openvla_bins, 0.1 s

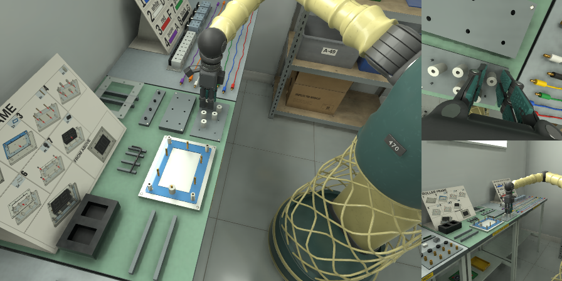R -10 -147 988, -6 63 78, 22 -75 62, 31. Base. Camera 1568, 6 -63 -77

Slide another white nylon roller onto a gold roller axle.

128 128 128 128 128 128 21 128 128 128
